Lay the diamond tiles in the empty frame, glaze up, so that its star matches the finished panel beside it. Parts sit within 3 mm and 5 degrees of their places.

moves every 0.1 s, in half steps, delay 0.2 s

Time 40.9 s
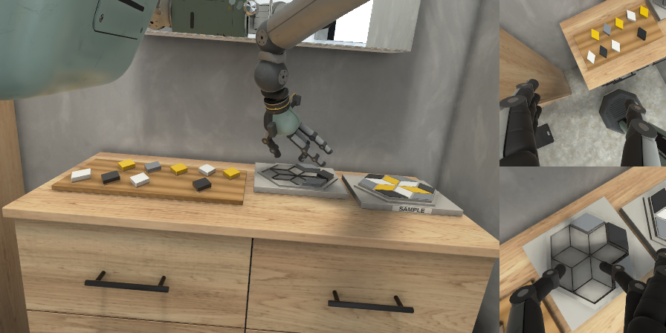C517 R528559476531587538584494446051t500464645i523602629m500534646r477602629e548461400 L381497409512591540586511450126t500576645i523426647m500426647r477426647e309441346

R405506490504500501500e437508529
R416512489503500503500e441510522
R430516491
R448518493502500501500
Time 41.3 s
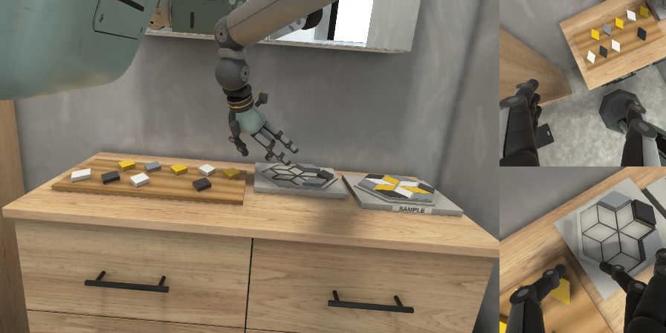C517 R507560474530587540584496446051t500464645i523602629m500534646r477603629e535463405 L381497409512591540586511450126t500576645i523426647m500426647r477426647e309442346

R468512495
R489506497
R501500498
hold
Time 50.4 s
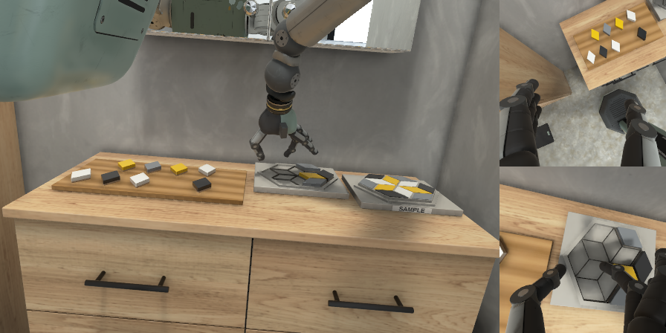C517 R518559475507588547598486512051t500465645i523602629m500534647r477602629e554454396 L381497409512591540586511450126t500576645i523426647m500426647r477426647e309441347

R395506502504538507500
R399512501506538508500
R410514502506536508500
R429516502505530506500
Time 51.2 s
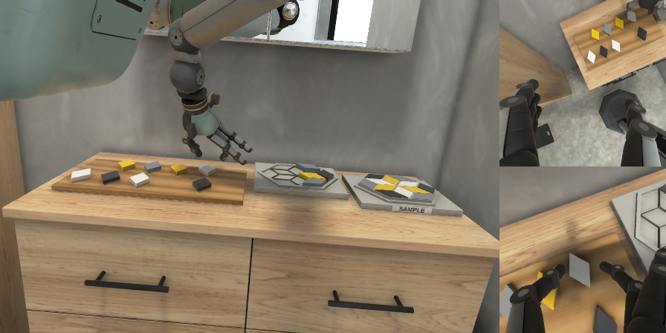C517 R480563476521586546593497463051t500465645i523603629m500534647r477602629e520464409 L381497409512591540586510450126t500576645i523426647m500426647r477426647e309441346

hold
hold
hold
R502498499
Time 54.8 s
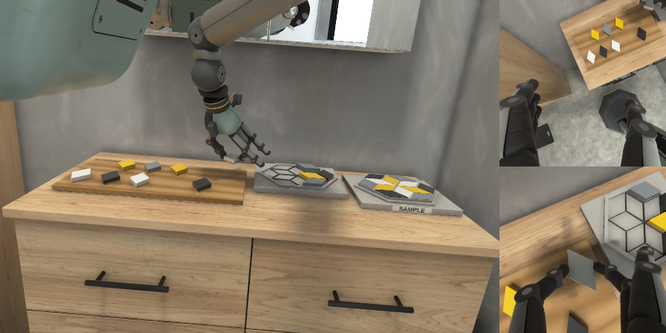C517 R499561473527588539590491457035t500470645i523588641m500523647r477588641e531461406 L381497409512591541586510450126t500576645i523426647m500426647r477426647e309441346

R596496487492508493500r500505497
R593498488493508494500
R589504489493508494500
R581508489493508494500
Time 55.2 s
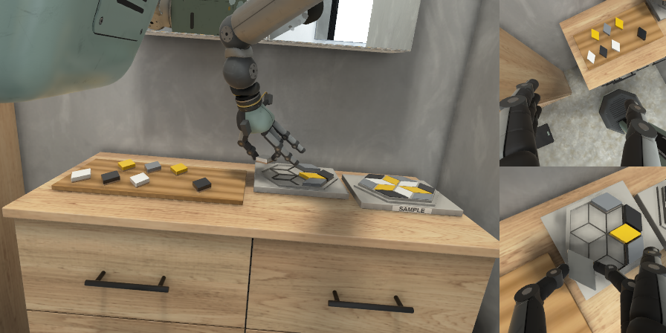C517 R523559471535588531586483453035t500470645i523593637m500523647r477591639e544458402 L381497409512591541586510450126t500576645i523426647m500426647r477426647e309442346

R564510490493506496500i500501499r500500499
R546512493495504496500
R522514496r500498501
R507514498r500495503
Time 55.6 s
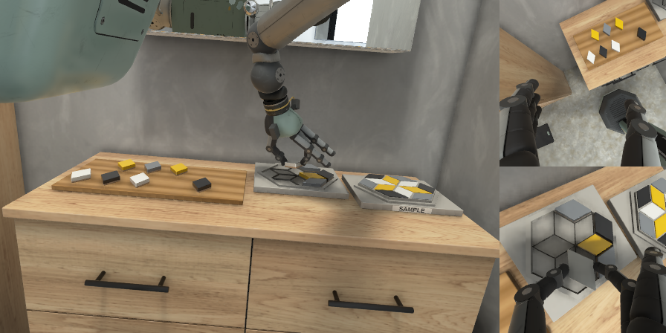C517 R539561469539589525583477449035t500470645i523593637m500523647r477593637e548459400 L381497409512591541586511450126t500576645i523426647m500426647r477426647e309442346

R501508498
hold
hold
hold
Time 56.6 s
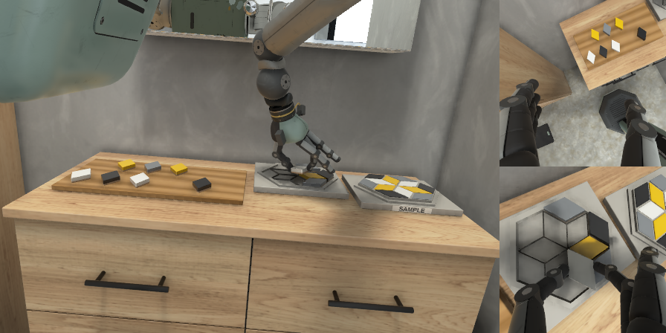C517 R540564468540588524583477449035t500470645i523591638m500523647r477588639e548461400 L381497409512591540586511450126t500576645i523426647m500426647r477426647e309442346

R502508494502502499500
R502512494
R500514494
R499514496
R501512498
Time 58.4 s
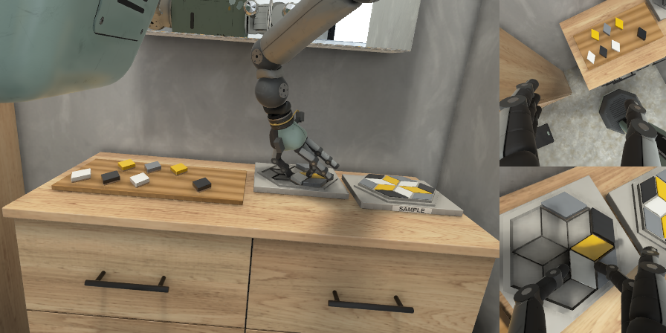C517 R540568469541588525582477448038t500469645i523591639m500526647r477588639e546463401 L381497409512591540586511450126t500576645i523426647m500426647r477426647e309442346

Rt500495500
hold
R501492498t500496500
R501478498
R490468493t500496500i500505496m500505500r500505497
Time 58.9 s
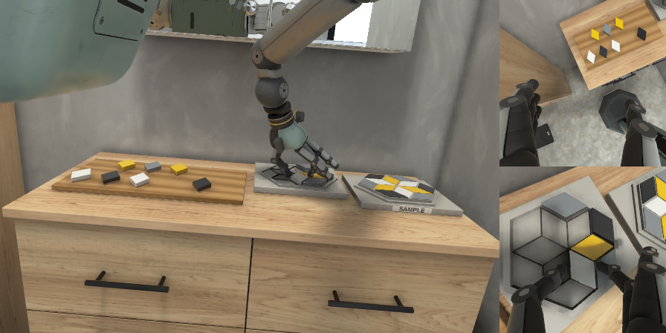C517 R540568469541588525582477448045t500466645i523591639m500529647r477588639e547463401 L381497409512591541586511450126t500576645i523426647m500426647r477426647e309442346

R467468484501500502500t500499500i500506496r500509494
R440470476505502504500i500505496r500510493
R422476468507502504500t500502500i500509493m500502499r500509493
R410482465507502506500r500507495
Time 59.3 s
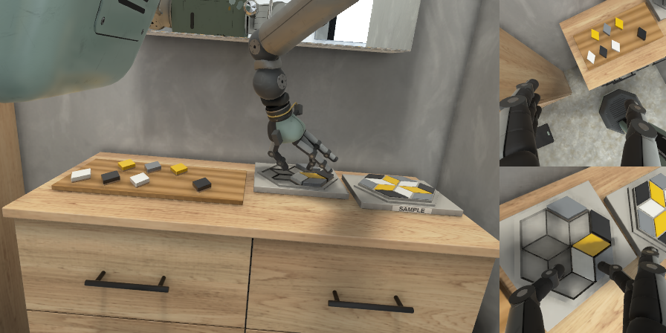C517 R536562467539588526582478448053t500462645i523594637m500533647r477594636e547459400 L381497409512591540586511450126t500576645i523426647m500426647r477426647e309442346

R407488464507502506500i500506494e461492518
R404492465507502506500e445482523
R408496464507504506500i500502498r500501499e444486521
R409500462507504506500e438484519
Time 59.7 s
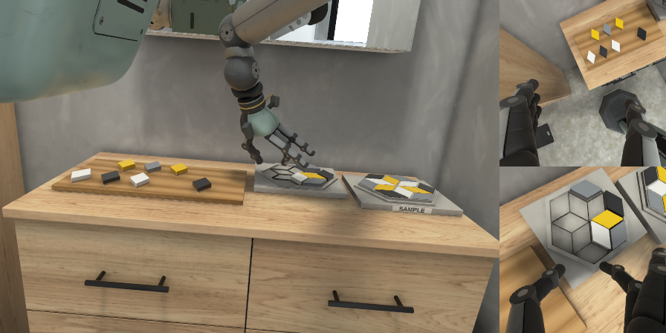C517 R515559460536588530582485445052t500464645i523600631m500534646r477602630e539457404 L381497409512591540586511450126t500576645i523426647m500426647r477426647e309441346

R409506462507502506500e432490519
R412508465507502506500e435498516
R418514467507502506500e433502513
R433518472507502506500e436500510
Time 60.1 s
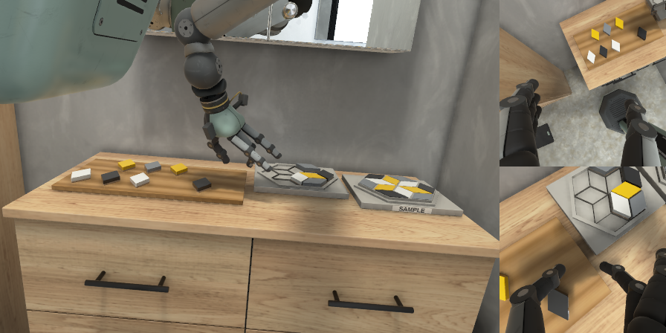C517 R495559452533588534582491443052t500464645i523602629m500534646r477602629e526454408 L381497409512591541586511450126t500576645i523426647m500426647r477426647e309441346

R452518479505502504500e452508506
R471514487503502503500e474510503
R488506492
hold
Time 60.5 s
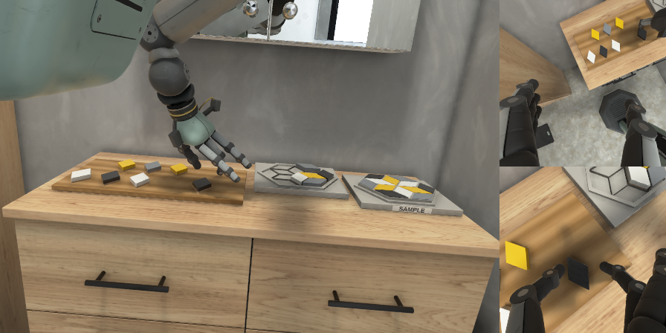C517 R481563447531587537581497441052t500464645i523602629m500534646r477603629e515455409 L381497409512591541586510450126t500576645i523426647m500426647r477426647e309441347

hold
R502498499
hold
hold
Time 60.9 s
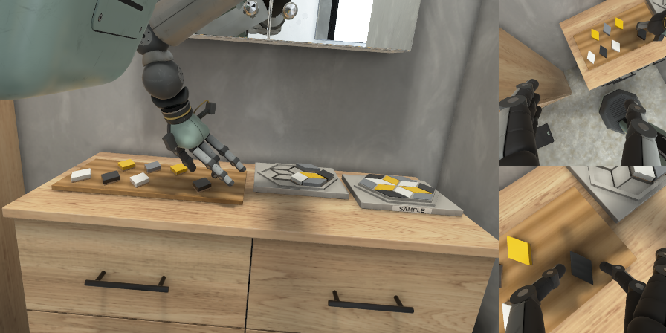C517 R480564447530588538581497441052t500464645i523602629m500534646r477603629e515455409 L381497409512591540586511450126t500576645i523426647m500426647r477426647e309441347

R504498499
hold
hold
hold
R499514498
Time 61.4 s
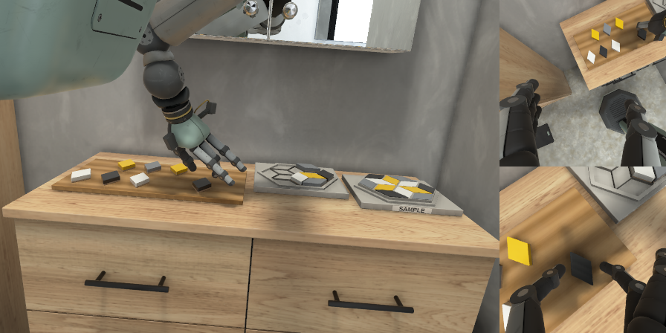C517 R480564447530588538581497441052t500464645i523602629m500534646r477603629e515455409 L381497409512591541586510450126t500576645i523426647m500426647r477426647e309441346

R497528497499498502500
R499532498
R502528499t500502500m500499500
R501520496m500498500
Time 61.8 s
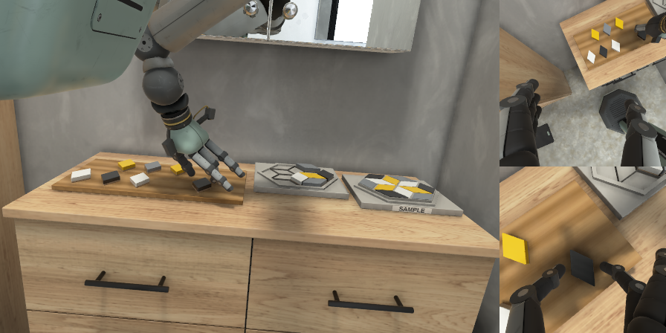C517 R480569447530588537581498442052t500464645i523602629m500534646r477603629e514459409 L381497409512591541586510450126t500576645i523426647m500426647r477426647e309441346

R501512496t500505499i500498502m500493499r500498502
Rt500503500i500501500m500498500r500500501
R503506497t500503500i500500501m500496500
Rt500507499i500497503m500493499r500498502
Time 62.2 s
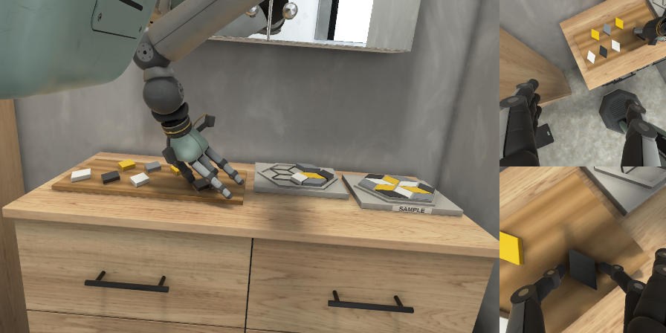C517 R479571447529588538581498442046t500466645i523602630m500530646r477602630e514461409 L381497409512591541586511450126t500576645i523426647m500426647r477426647e309441347

Rt500508499i500493506m500490498r500494505
Rt500510499i500494505m500489498r500492507 L502498499
Rt500511498i500494505m500491498
Rt500511498i500494505m500492498r500494505
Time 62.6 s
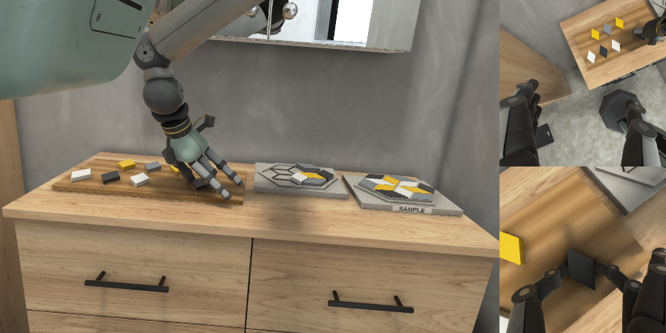C517 R479571447529588538581499442037t500468644i523597634m500523645r477597634e514461409 L381497409512591540586510450126t500576645i523426647m500426647r477426647e309441347

R506494495i500493505r500494504
R506478495m500492498
R510464501499496498500t500508499m500492498
R522466502496486499500t500504500i500497502m500495499
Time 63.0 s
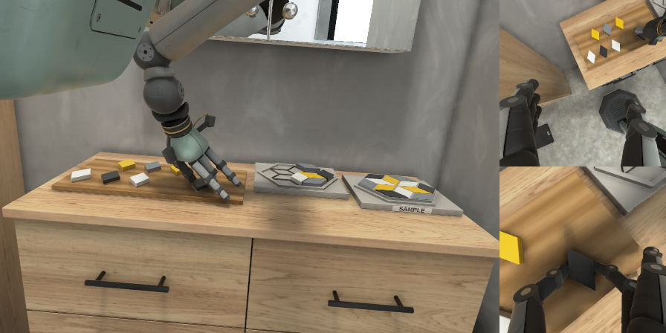C517 R480570447529588538581498442035t500471644i523590639m500524645r477588641e515459409 L381497409512591540586510450126t500576645i523426647m500426647r477426647e309441347

R536470507494478500500t500503500i500499500m500496499r500506496
R551474511494470500500i500501499r500508495
R558476515492466500500r500508494
R562480517492464500500i500499500e594490472
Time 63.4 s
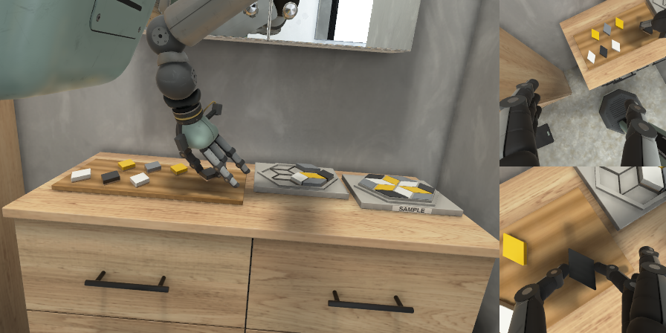C517 R487563449524589539589496455036t500471645i523588640m500525646r477587641e526453407 L381497409512591541586510450126t500576645i523426647m500426647r477426647e309441346

R562484517492464500500t500505499m500494499r500503498e591498469
R562488517492464498500t500506499i500496502m500492498r500496502e581496466
R562488517494464498500t500507499i500494503m500491498r500493504e578502463
R562492517494464498500t500507498i500493504m500490497r500495503e569508464
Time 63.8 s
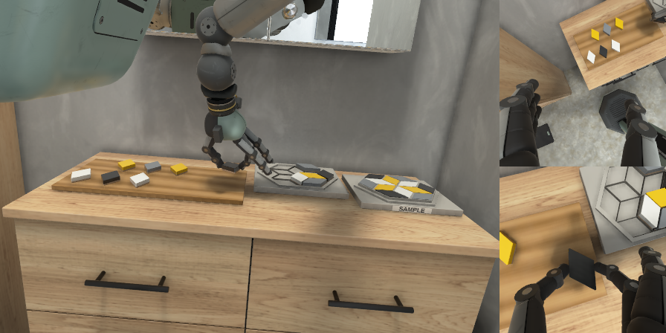C517 R500560453514591538598493482036t500471645i523587640m500525646r477593637e545450401 L381497409512591541586511450126t500576645i523426647m500426647r477426647e309441346

R562492517493464496500t500508498i500494503m500488497r500494504e561510464
R564494517493464496500i500495502r500493504e554516466
R564498517493464496500t500509498m500487496r500495503e545512470
R562500517495464496500i500498501
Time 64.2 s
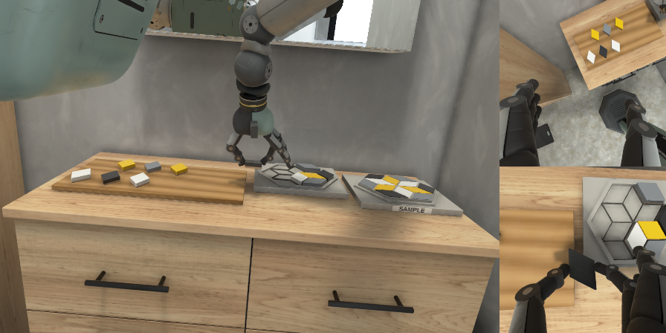C517 R513559457506593536599490509035t500472645i523580644m500524646r477584642e559452392 L381497409512591541586510450126t500576645i523426647m500426647r477426647e309441346

R557502517495464494500r500499500
R556504517495464494500
R546506514495468494500
R535508508497476495500r500497501
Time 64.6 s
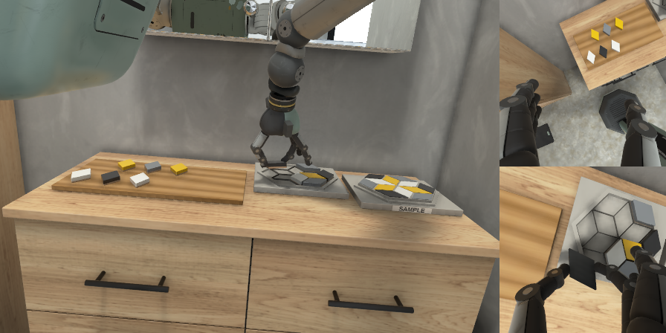C517 R526560461500595532592488536035t500472645i523578645m500524646r477581644e566453387 L381497409512591541586511450126t500576645i523426647m500426647r477426647e309441346

R520510504499484496500t500507498m500489497
R508514500t500504499i500501500m500493498r500499501
R502512499i500505498m500495499r500503498
R499506498i500507497r500506497
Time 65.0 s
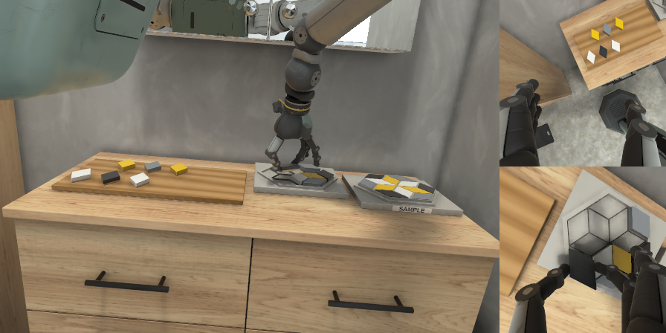C517 R531562463499595531587486548035t500472645i523578645m500524646r477579645e566453387 L381497409512591540586511450126t500576645i523426647m500426647r477426647e309441346

Ri500507496r500507496
Ri500505497r500506497
R501498496
R501500496
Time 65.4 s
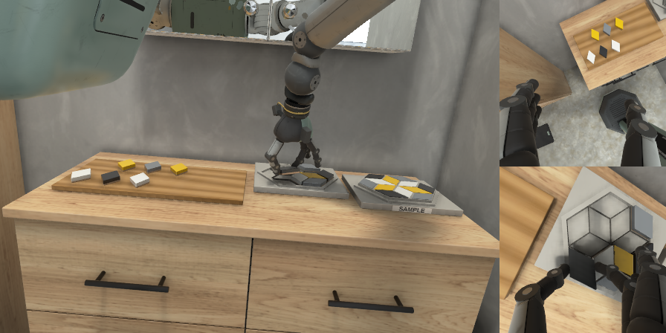C517 R531563463499595531587486548036t500471645i523585641m500525646r477585641e566454387 L381497409512591540586511450126t500576645i523426647m500426647r477426647e309441346

R501504498502500501500i500502499r500502499
R501508498
R503514497
R503514497
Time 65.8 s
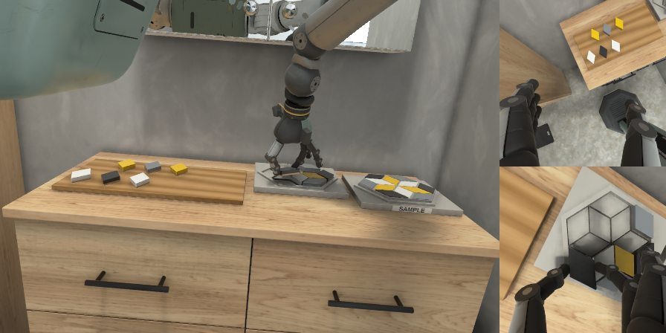C517 R531565463499595531587485548036t500471645i523588640m500525646r477588640e566455387 L381497409512591541586511450126t500576645i523426647m500426647r477426647e309441346

R501512498
R498508499
R493502502
R493498502
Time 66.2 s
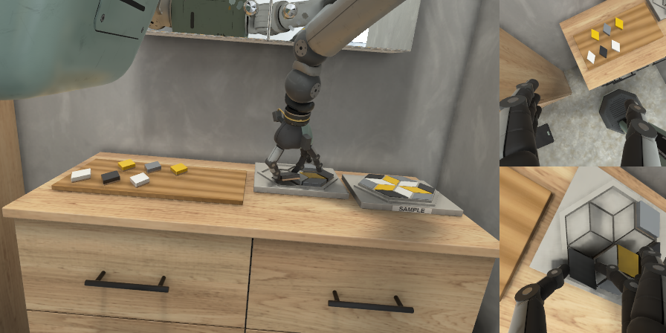C517 R531568463499595531587485548036t500471645i523588640m500525646r477588640e566456388 L381497409512591540586511450126t500576645i523426647m500426647r477426647e309441346

hold
hold
Rt500503500m500495499
Rt500501500m500498500
Rt500499500m500501500
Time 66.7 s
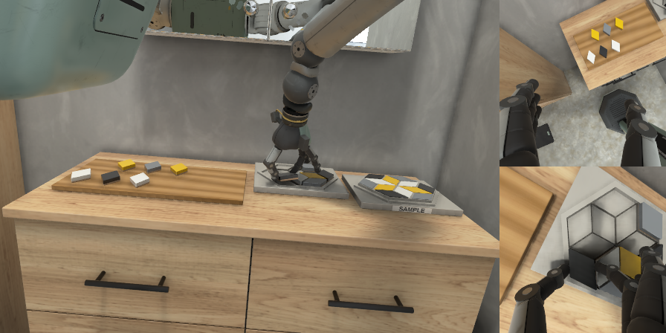C517 R531568463499595531587485548036t500471645i523588640m500525646r477588640e565456388 L381497409512591541586511450126t500576645i523426647m500426647r477426647e309441346

hold
Rt500499500m500501500
Rt500499500m500501500
Rt500497500i500504497m500503500r500504497
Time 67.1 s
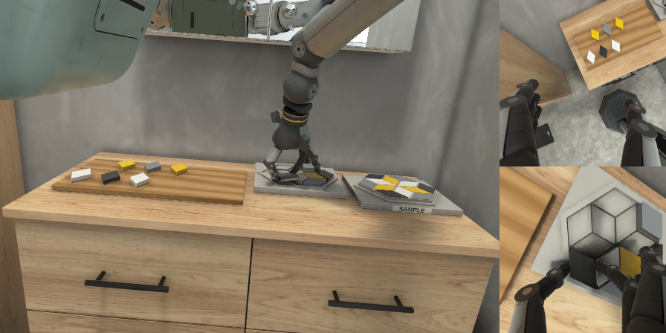C517 R531568463499595531587485548038t500470645i523588640m500527646r477588640e565456388 L381497409512591540586511450126t500576645i523426647m500426647r477426647e309441346

Rt500498500i500509494m500504500r500509494
Rt500498500i500511492r500511492
Ri500510493r500510493
R501496498i500507495r500506495
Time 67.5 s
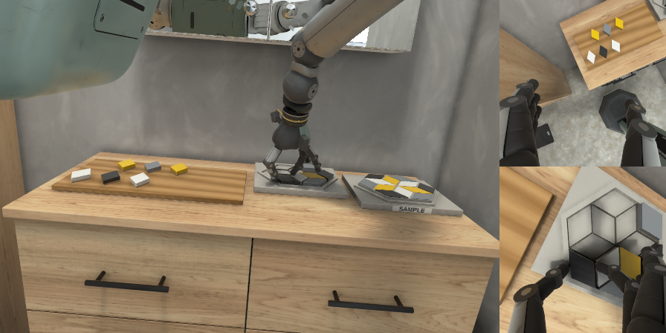C517 R531568464499595531587485548043t500469645i523593636m500529646r477594636e565456388 L381497409512591540586511450126t500576645i523426647m500426647r477426647e309441346

R501484498r500504497
R495472496t500498500i500502498m500502500r500502498
R470470495501502502500t500496500m500504500
R440476492i500502498r500501499
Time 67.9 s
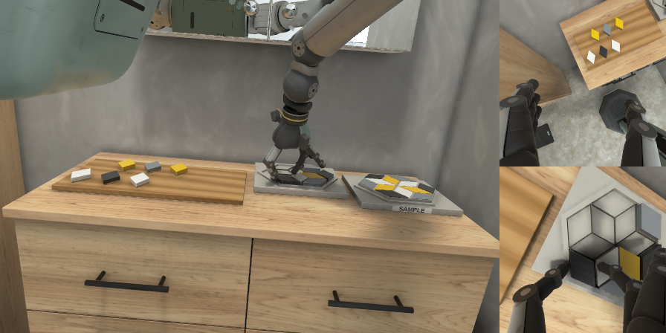C517 R530566464499595532587485548044t500468645i523601631m500530646r477601630e566455388 L381497409512591540586511450126t500576645i523426647m500426647r477426647e309441346

R414480489501502502500i500503497
R397482488503502505500
R391486486503502505500e452492534
R389488486503502505500
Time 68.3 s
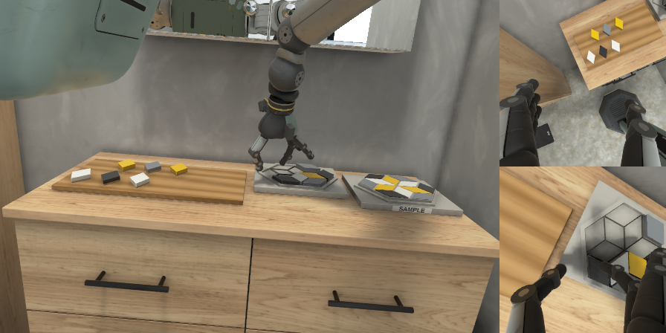C517 R516561462497594533588487546051t500465645i523600631m500534646r477603629e560454392 L381497409512591541586511450126t500576645i523426647m500426647r477426647e309441346

R388490485505502506500
R390494484503504505500
R392496484503504505500
R389496486503502505500
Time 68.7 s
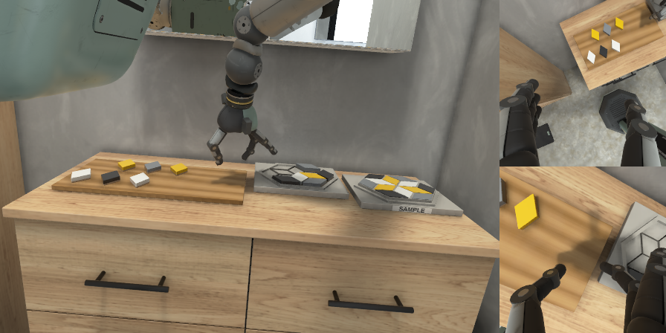C517 R491559459494593535589489544052t500465645i523600631m500534646r477603629e548453400 L381497409512591540586511450126t500576645i523426647m500426647r477426647e309441346

R391498486503502505500
R389498486505502506500
R389500486505502506500
R391500486505502506500
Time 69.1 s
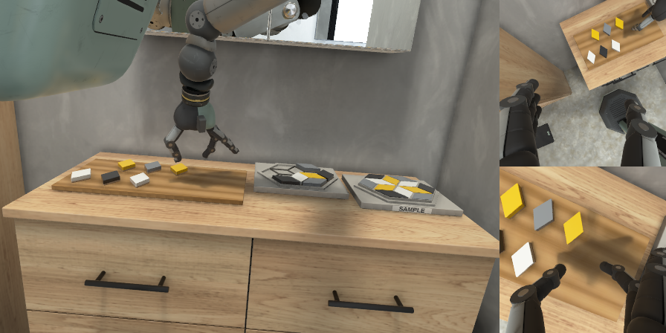C517 R469558457492593537590491542052t500465645i523600631m500534646r477603629e536455405 L381497409512591540586511450126t500576645i523426647m500426647r477426647e309441346

R392504484503502505500
R391504486503502505500
R389506486505504506500
R393508487505504506500
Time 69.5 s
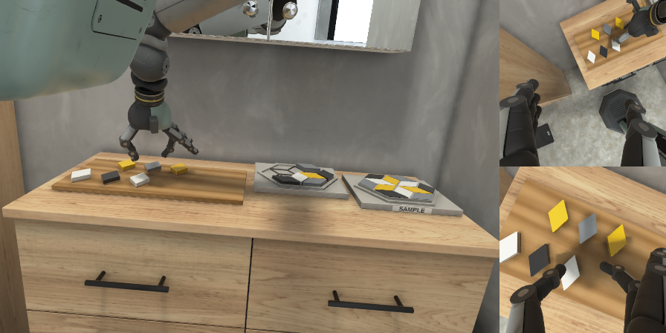C517 R441559454489591540591494540052t500465645i523600631m500534646r477603629e512460410 L381497409512591540586511450126t500576645i523426647m500426647r477426647e309441346

R400510487505502506500
R410512488505502506500
R430512489503502505500
R450512491503502505500
